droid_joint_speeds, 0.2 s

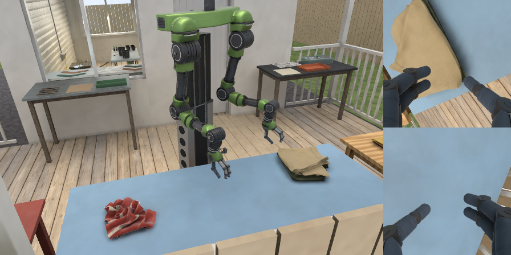R joints 7 -21 113 -1 -103 -7, 376 -251 946, 49 0 -87, 87 0 49, 50, tips 0 -34 146, 12 33 147, -12 32 147. L joints 9 -22 114 1 -102 7, 366 269 946, 48 13 -87, -84 -23 -50, 49, tips 0 34 146, 12 -33 147, -12 -32 147. Torso joints 820. Base. Camera 1193 -1150 1857, -68 58 -45, 66 75 -4

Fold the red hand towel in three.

[-0.01, 0.01, -0.01, 0.00, 0.00, 0.01, 0.60, 0.000, 0.000, 0.000, 0.000, 0.000, 0.000, 0.000, 0.000, 0.000, 0.01, 0.01, -0.01, 0.00, 0.00, -0.01, 0.60, 0.000, 0.000, 0.000, 0.000, 0.000, 0.000, 0.000, 0.000, 0.000, 0.000, -0.093, -0.092, -0.56]
